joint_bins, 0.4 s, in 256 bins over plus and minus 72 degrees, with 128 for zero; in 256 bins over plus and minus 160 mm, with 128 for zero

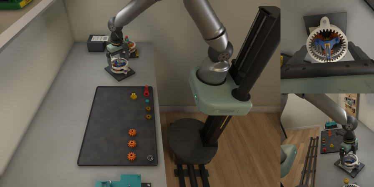R joints 1 33 -12 99 9 49 33, 565 -92 70, 1 0 -100, 76 65 0, 108. Torso joints 513. Base. Camera 441 762 662, 0 -71 -71, -100 0 1

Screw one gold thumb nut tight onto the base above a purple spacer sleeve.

128 126 128 127 127 131 128 255 128 128 128 128
